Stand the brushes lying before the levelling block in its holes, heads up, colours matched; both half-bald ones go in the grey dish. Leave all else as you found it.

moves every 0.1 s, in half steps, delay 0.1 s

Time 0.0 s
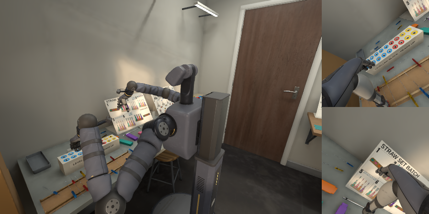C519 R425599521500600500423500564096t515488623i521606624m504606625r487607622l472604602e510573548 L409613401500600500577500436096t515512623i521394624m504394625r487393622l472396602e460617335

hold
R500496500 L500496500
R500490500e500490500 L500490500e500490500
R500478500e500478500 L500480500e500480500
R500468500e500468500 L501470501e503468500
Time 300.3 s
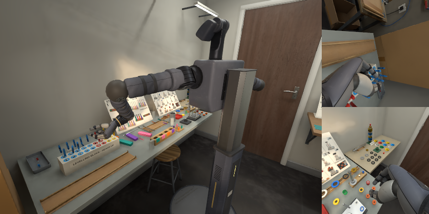C519 R613586620449585512533506594005t515532625i515561625m507543574r490540566l479539559e689553536 L405600433402503480483430570005t515468624i515438626m506457574r490460566l479461559e453536401

R501486501500492511500 L522482532545450499500
R501486501499492510500 L521482533545450496500
R503486500499494510500 L521484533545448496500
R503488500500494511500 L518484533545448496500
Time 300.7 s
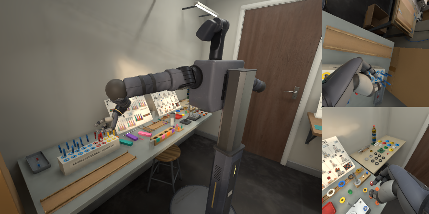C519 R613583620442581509527509596005t515532625i515561625m507543574r490540566l479539559e690555534 L411597438416518448462413532005t515468624i515438626m506457574r490460566l479461559e451536405

R500488500500494511500 L518484533544448495500
R500488500500492511500e503500491 L518484533542448493500
R501488501500492511500 L516486532542446493500
R503490500502494510500 L515486531542446493500
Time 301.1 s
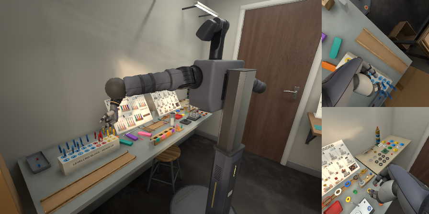C519 R613580620435576506521510597005t515532625i515561625m507543574r490540566l479539559e690556532 L415595445442541430454412487005t515468624i515438626m506457574r490460566l479461559e451534406

R501490499502494510500 L515488531541446492500
R500488500502494510500 L514488532541444492500
R501488501500494511500 L514488532541444492500
R501490501500494511500 L512490531539444493500
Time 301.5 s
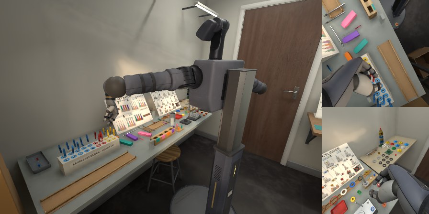C519 R613578620430571504516511598005t515532625i515561625m507543574r490540566l479539559e690558530 L420593452475566429464426444005t515468624i515438626m506457574r490460566l479461559e452532404

R503492500503492511500 L514492529538444492500
R503490500503492511500 L514494529538442492500
R503490500502494510500 L514494529537440493500
R500488500502494510500 L514496529535440495500
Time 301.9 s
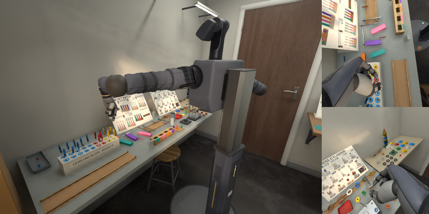C519 R613576620424565501510510599005t515532625i515561625m507543574r490540566l479539559e689560528 L424592459507584446491447416005t515468624i515438626m506457574r490460566l479461559e455530397

R500490500503494511500 L514498532535442495500
R501490501505494510500 L515500531534442496500
R501490501503494508500 L515500531532440498500
R501490501502494510500 L516502532532440498500e529482458
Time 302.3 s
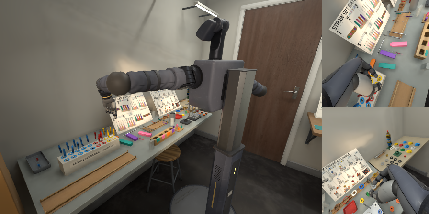C519 R613573620419559498504508600005t515532625i515561625m507543574r490540566l479539559e689562528 L428592469529594481534472410005t515468624i515438626m506457574r490460566l479461559e460525389

R501490499503494511500e498508496 L516504532531442499500e527488465
R501490499505494510500 L516504532528446499500
R500488500505494510500 L515506531524450501500
R500488503503492511500 L514508529521454501500
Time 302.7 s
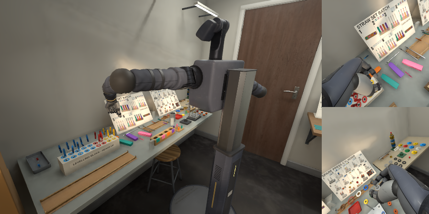C519 R613570620415553496499506600005t515532625i515561625m507543574r490540566l479539559e688564527 L431593476531595508563486424005t515468624i515438626m506457574r490460566l479461559e465523383

R501488501502492510500 L514508529518458501500
R500486500505494510500 L512506528516464501500
R500486500505494510500 L512506525513468501500
R500482500505492510500 L512506525513470501500
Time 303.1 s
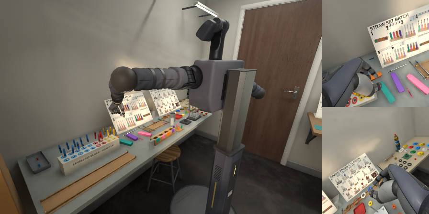C519 R613567620412547493494503600005t515532625i515561625m507543574r490540566l479539559e686567527 L434595482525593527582495443005t515468624i515438626m506457574r490460566l479461559e465522382

R500480500503494508500 L512508531511472503500
R501480501502496507500 L512510536510474504500
R501482501502496504500 L512508539509480503500
R500484500 L514508538
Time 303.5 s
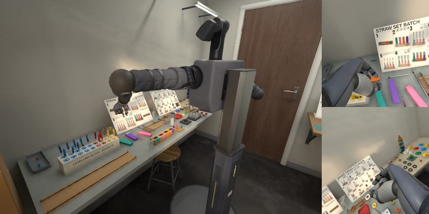C519 R613563620410543491490500599005t515532625i515561625m507543574r490540566l479539559e685568529 L437596490518591538591500458005t515468624i515438626m506457574r490460566l479461559e462525386

L511506529
R499496499
R500498500
L500498500
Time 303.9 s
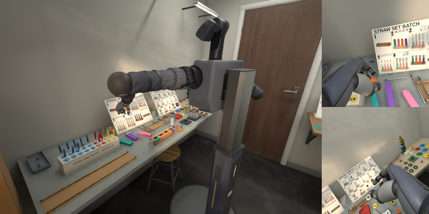C519 R613562620410543490490500599005t515532625i515561625m507543574r490540566l479539559e685568529 L438597494517591539591500459005t515468624i515438626m506457574r490460566l479461559e460527389

hold
B500500502
B500500507
B500500515
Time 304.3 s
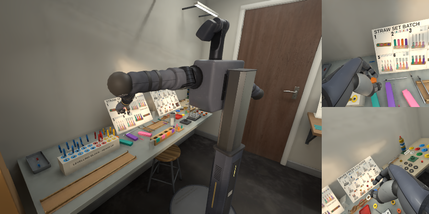C519 R612562620410543490489500599005t515532625i515561625m507543574r490540566l479539559e685568530 L438597493517591539591500459005t515468624i515438626m506457574r490460566l479461559e460527388

B500500524
L498500496500498500500 B500500531
R497500500 B500500539
R497500500 B500500546
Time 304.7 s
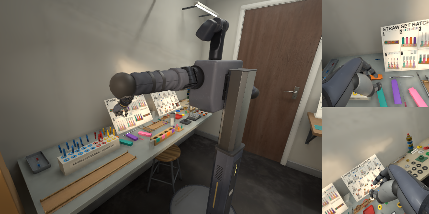C519 R597562622411543482480500598005t515532625i515561625m507543574r490540566l479539559e678568538 L435597480513591540595500468005t515468624i515438626m506457574r490460566l479461559e467527377

B500500552
B500500558
R499500499 B500500564
L500500497 B500500569
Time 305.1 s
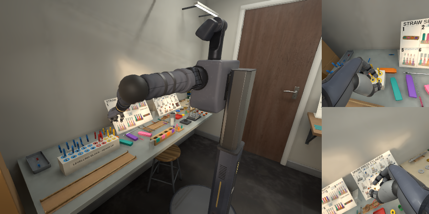C519 R568562622416543467464500593005t515532625i515561625m507543574r490540566l479539559e663568554 L433597454506591542599500485005t515468624i515438626m506457574r490460566l479461559e482527359

R499498499 B500500573
R499498499 B500500577
B500500580
B500500583
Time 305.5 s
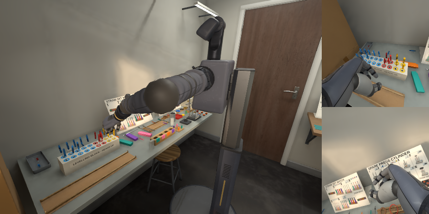C519 R531562615425543449444500583005t515532625i515561625m507543574r490540566l479539559e639568569 L437597420497591542600500508005t515468624i515438626m506457574r490460566l479461559e507527339

R500500500 B500500584
B500500585
B500500585
B500500585
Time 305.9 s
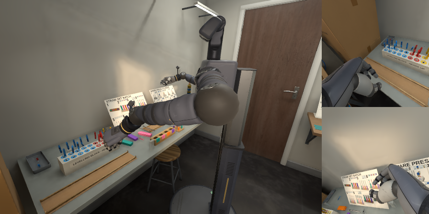C519 R493562597441543432425500566005t515532625i515561625m507543574r490540566l479539559e608568580 L451597385486591540595500532005t515468624i515438626m506457574r490460566l479461559e539527324

B500500583
B500500580
B500500577
B500500574
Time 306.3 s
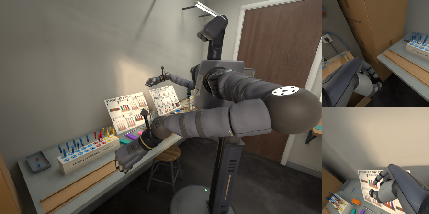C519 R462562572459543420411500546005t515532625i515561625m507543574r490540566l479539559e578568582 L472597356477591536584500554005t515468624i515438626m506457574r490460566l479461559e572527317

B500500570
B499500564
B499500558
B500500552
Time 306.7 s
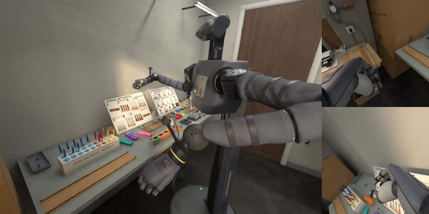C519 R442562546475543413404500528005t515532625i515561625m507543574r490540566l479539559e554568579 L494597336470591530572500569005t515468624i515438626m506457574r490460566l479461559e599527318

R501500501 B501500546
R500500503 B500500539
L497500500 B500500531
L499500501 B500500523
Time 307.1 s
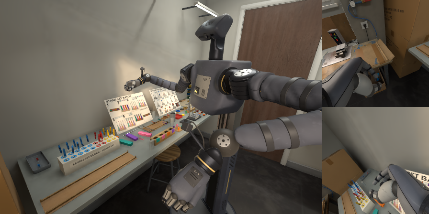C519 R432562529485543411401500516005t515532625i515561625m507543574r490540566l479539559e540568575 L508597327467591527563500578005t515468624i515438626m506457574r490460566l479461559e615527321

B500500515
R502500504 L497500503 B500500507
B505500502
B517500500
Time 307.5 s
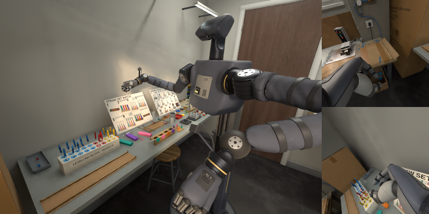C519 R431562525488543410401500513005t515532625i515561625m507543574r490540566l479539559e536568573 L512597325466591526561500579005t515468624i515438626m506457574r490460566l479461559e618527321

B532500499
B545500498
R487506493 B554500498
B558500499
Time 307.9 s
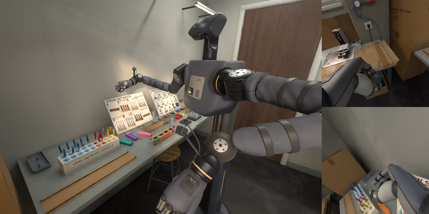C519 R414562518488543410401500514005t515532625i515561625m507543574r490540566l479539559e520568567 L495597318466591526561500579005t515468624i515438626m506457574r490460566l479461559e602527315

B558500499
B552500499
R504498501 B542500500
B528500500
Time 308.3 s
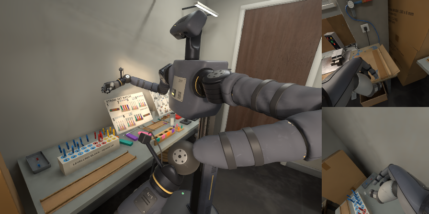C519 R393562510488543410401501514005t515532625i515561625m507543574r490540566l479539559e499568558 L474597310467591526561500579005t515468624i515438626m506457574r490460566l479461559e581527306

B513500500
B502500496
B499500490
B499500481
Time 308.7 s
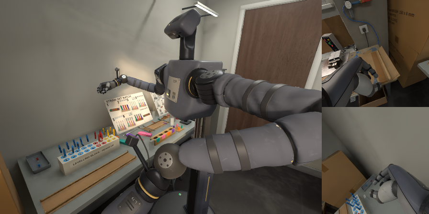C519 R392562511487543411401500515005t515532625i515561625m507543574r490540566l479539559e498568558 L470597310467591526562500578005t515468624i515438626m506457574r490460566l479461559e576527304

B500500472
R494504500 B500500464
L496500502500502500500 B500500457
B500500450
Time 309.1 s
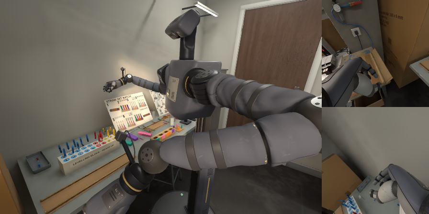C519 R399562526478543412403500525005t515532625i515561625m507543574r490540566l479539559e510568562 L456597318470591530570500571005t515468624i515438626m506457574r490460566l479461559e563527302

R504498504 L503498503 B500500443
B500500436
B500500431
R500500500 L497500500 B500500427
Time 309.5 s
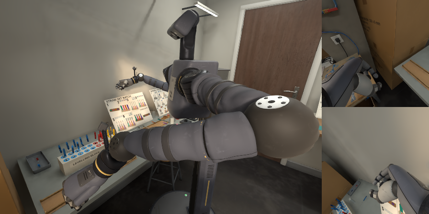C519 R418562551462543418409500542005t515532625i515561625m507543574r490540566l479539559e533568565 L435597336476591535582500557005t515468624i515438626m506457574r490460566l479461559e537527300

B500500423
R503500500499502501500 L501498501 B500500420
R501500501 B500500418
R500500500500500500500 B500500416
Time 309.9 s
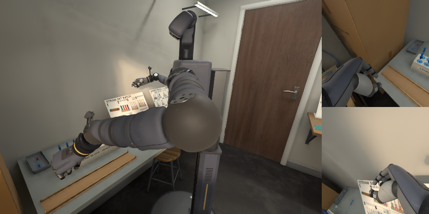C519 R448562577443542429422500563005t515532625i515561625m507543574r490540566l479539559e563568564 L414597364484591540593500536005t515468624i515438626m506457574r490460566l479461559e504527306

B500500415
B500500416
L500500500 B500500417
B500500419
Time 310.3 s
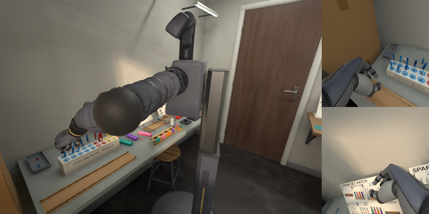C519 R489562598426542448443500582005t515532625i515561625m507543574r490540566l479539559e593568555 L398597403496591542600500509005t515468624i515438626m506457574r490460566l479461559e472527319

B500500422
B500500426
B500500430
B500500436
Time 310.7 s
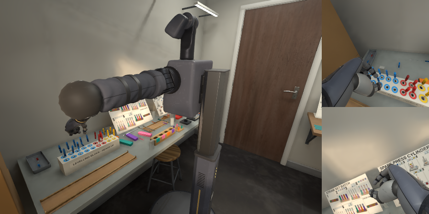C519 R521562605417542463459500591005t515532625i515561625m507543574r490540566l479539559e617568541 L393597431504591542599500489005t515468624i515438626m506457574r490460566l479461559e446527338

B500500442
B500500448
L500500497 B500500455
R497500500 B500500463
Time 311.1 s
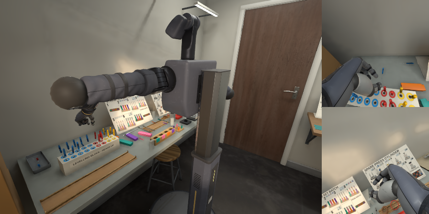C519 R547562607412542477474500597005t515532625i515561625m507543574r490540566l479539559e632568527 L394597455511591541596500474005t515468624i515438626m506457574r490460566l479461559e432527354

L500500497 B500500471
B500500478
B500500487
R497498500 L500500497
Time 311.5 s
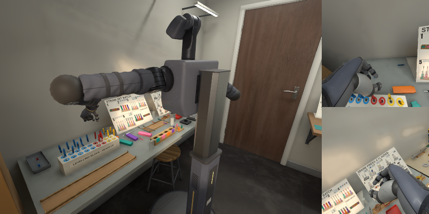C519 R558562606411542483481500598005t515532625i515561625m507543574r490540566l479539559e638568521 L395597465514591540594500467005t515468624i515438626m506457574r490460566l479461559e426527362

hold
hold
hold
hold
L499502501
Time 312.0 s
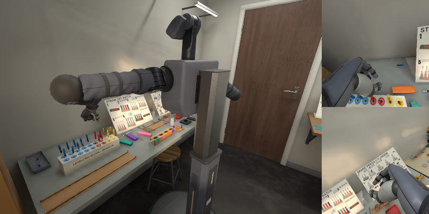C519 R558562606411542483481500598005t515532625i515561625m507543574r490540566l479539559e638568521 L395597464514591540594500467005t515468624i515438626m506457574r490460566l479461559e426527362

L485514505498496496500
L468528508494488492500
L449538513487476485500
L441546519481466479500
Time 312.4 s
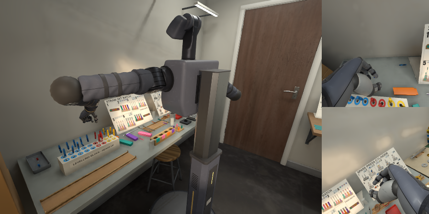C519 R558562606411542483481500598005t515532625i515561625m507543574r490540566l479539559e638568521 L387603466517592536597490479005t515468624i515438626m506457574r490460566l479461559e422530367

L441546521478460479500
L444542519473458482500
L449538516469456487500
L454538517467454491500
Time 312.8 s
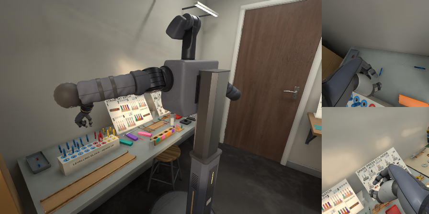C519 R558562606411542483481500598005t515532625i515561625m507543574r490540566l479539559e638568521 L377612469519595525597478509005t515468624i515438626m506457574r490460566l479461559e413538384

L457538517467454497500
L457536517466452501500e478528608
L458536515468452505500e483524614
L461534515468454508500
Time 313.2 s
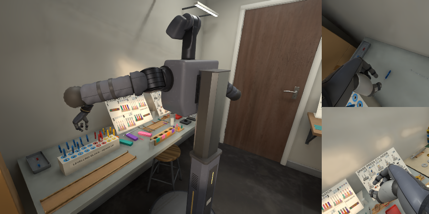C519 R558562606411542483481500598005t515532625i515561625m507543574r490540566l479539559e638568521 L367620472515599508587483546005t515468624i515438626m506457574r490460566l479461559e408544407

L468534511472458509500
L472532509476462511500
L479530505483472509500
L489524503490484507500
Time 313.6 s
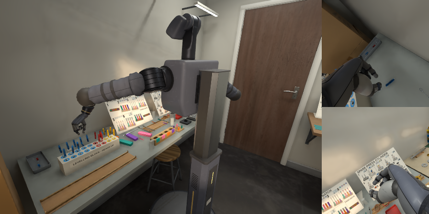C519 R558562606411542483481500598005t515532625i515561625m507543574r490540566l479539559e638568521 L361627474509599495571497570005t515468624i515438626m506457574r490460566l479461559e410550426

L494514500496494504500
L499504499499498501500
hold
hold
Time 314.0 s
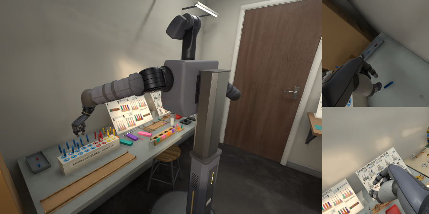C519 R558562606411542483481500598005t515532625i515561625m507543574r490540566l479539559e638568521 L361629474508599493569500572005t515468624i515438626m506457574r490460566l479461559e410552429

L500530500
L501560501
L501572501500498500500
L501566501
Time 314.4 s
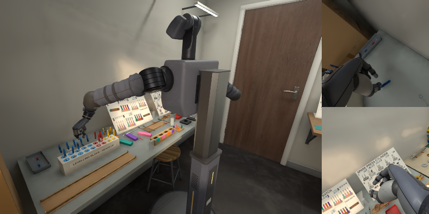C519 R558562606411542483481500598005t515532625i515561625m507543574r490540566l479539559e638568521 L361639474508599493569500573005t515468624i515438626m506457574r490460566l479461559e413557433

L501556501
L500542500
L500528500
L501518499
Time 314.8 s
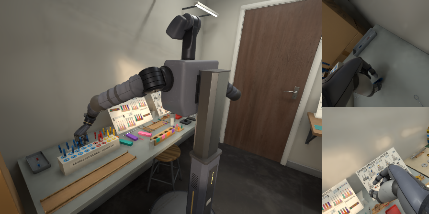C519 R558562606411542483481500598005t515532625i515561625m507543574r490540566l479539559e638568521 L361648474508599493569500573005t515468624i515438626m506457574r490460566l479461559e417563438

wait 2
L500506500
hold
Lt500496500i501504500
Lt500495500i501505500
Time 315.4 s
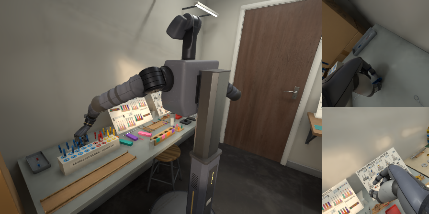C519 R558562606411542483481500598005t515532625i515561625m507543574r490540566l479539559e638568521 L361649474507599493569500573005t515468624i515439626m506457574r490460566l479461559e417563438

L500504500i501506500
Lt500499500i501503499
Lt500498500i501504499m500500499r500500499l500500499
Li501504499m500500498r500499498
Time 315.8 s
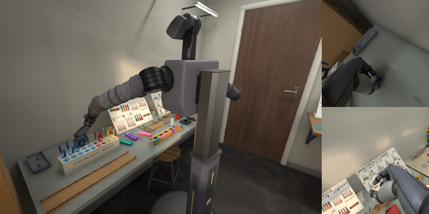C519 R558562606411542483481500598005t515532625i515561625m507543574r490540566l479539559e638568521 L361649474507599493568500573000t515464624i516442626m506456574r490460566l479461559e417563438

Ll500500498
Lt500498499m500500498
Li500504499r500500499
Lt500498499
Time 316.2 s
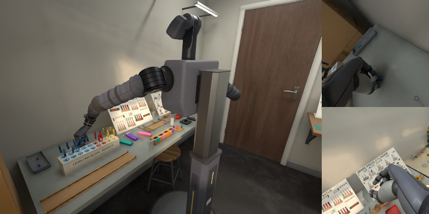C519 R558562606411542483481500598005t515532625i515561625m507543574r490540566l479539559e638568521 L361649474507599493568500573000t515463624i516442626m506456572r490459564l479461558e417563438

hold
L501500501
L503494503
L501484501500500500500
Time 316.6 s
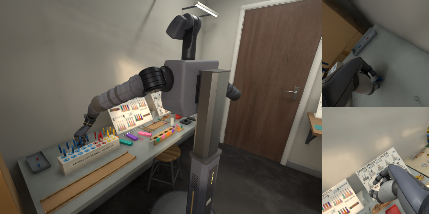C519 R558562606411542483481500598005t515532625i515561625m507543574r490540566l479539559e638568521 L361648474508599493569500573000t515464624i516443626m506456572r490459564l479461557e417563438

L500474500
L499466499e485478486
L499464499e484474488
L500476500
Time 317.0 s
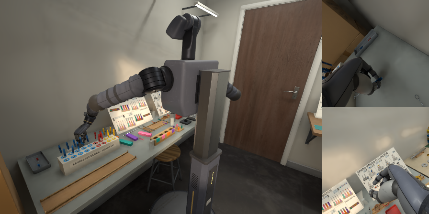C519 R558562606411542483481500598005t515532625i515561625m507543574r490540566l479539559e638568521 L361643474507599493569500573000t515464624i516443626m506456572r490460564l479461557e414558435

L501490499
hold
hold
L490474496
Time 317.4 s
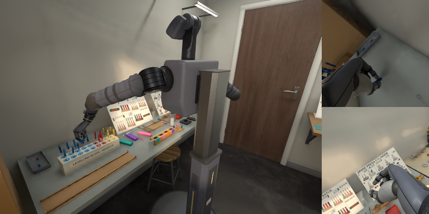C519 R558562606411542483481500598005t515532625i515561625m507543574r490540566l479539559e638568521 L361640474508599493569500573000t515464624i516443626m506456572r490460564l479461557e413557434

L479444491
L460418478
L447408466
L441402452
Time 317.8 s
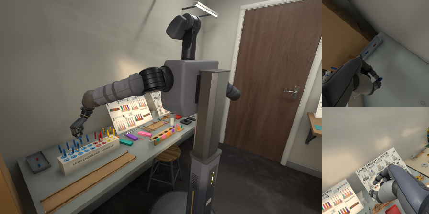C519 R558562606411542483481500598005t515532625i515561625m507543574r490540566l479539559e638568521 L355628471507599493569500573000t515464624i516443626m506456572r490460564l479461557e410550428

L443404444
L453406433501500499500e484448444
L464408427506500497500
L478414424519500488500
